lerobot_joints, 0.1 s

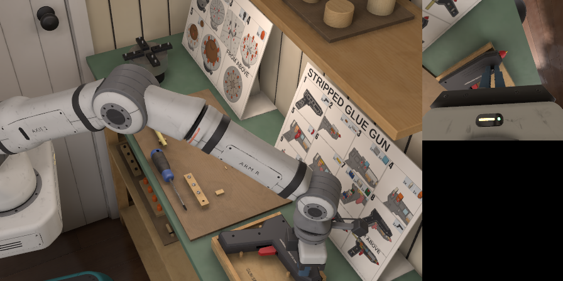R joints 34 55 61 0 64 162, 641 -385 75, 0 0 -100, -28 -96 0, 8. Torso joints 520. Base. Camera 290 -936 1035, 20 69 -69, 96 -27 0
{"j1.pos": 33.6, "j2.pos": 54.9, "j3.pos": 61.4, "j4.pos": 0.2, "j5.pos": 63.8, "j6.pos": 162.5, "grip.pos": 7, "t1.pos": 520.0, "forward.pos": 0.0, "left.pos": 0.0, "turn_left.pos": 0.0}

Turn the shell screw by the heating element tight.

{"j1.pos": 33.6, "j2.pos": 55.0, "j3.pos": 61.4, "j4.pos": 0.3, "j5.pos": 63.8, "j6.pos": 166.3, "grip.pos": 0, "t1.pos": 520.0, "forward.pos": 0.0, "left.pos": 0.0, "turn_left.pos": 0.0}
